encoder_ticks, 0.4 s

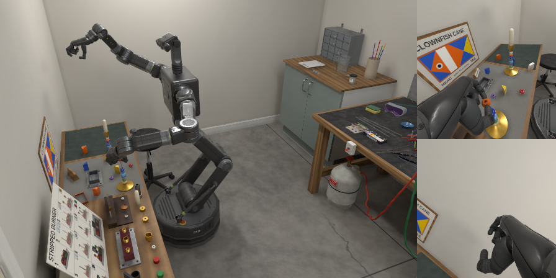R joints 111 43 -59 86 -109 80 -147, 560 -205 1382, 40 16 -90, 89 16 42, 22, tips 16 21 106, 17 72 108, 6 43 74, -10 40 66, -22 39 60. L joints 77 79 -77 80 131 -72 -40, 428 415 1014, -22 -34 -91, -77 64 -5, 7, tips 18 -31 106, 18 -62 108, 6 -44 68, -10 -41 60, -21 -40 54. Torso joints 325. Base. Camera 465 1844 1943, -29 -81 -51, -94 34 -1
3308,2533,1372,3031,809,2959,379,22,16,21,106,17,72,108,6,43,74,-10,40,66,-22,39,60,2919,2944,1176,2954,3537,1228,1598,7,18,-31,106,18,-62,108,6,-44,68,-10,-41,60,-21,-40,54,325,0,0,2048

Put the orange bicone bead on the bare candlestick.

3308,2533,1372,3031,809,2959,379,22,16,21,106,16,72,108,6,43,74,-10,40,66,-21,39,60,2896,2944,1171,2957,3545,1252,1580,3,18,-33,105,18,-58,107,6,-44,67,-10,-41,60,-21,-40,54,325,0,0,2048
